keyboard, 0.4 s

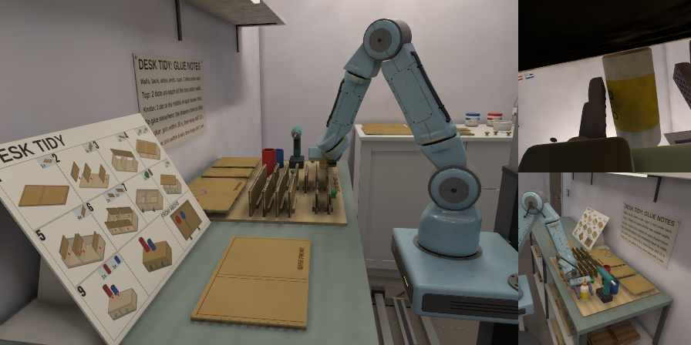R 247 308 1273, 13 50 86, -99 0 16, 58. Base. Camera 1205, -1 26 96, 100 3 0

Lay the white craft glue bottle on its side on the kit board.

> a1 f1 w3 x23
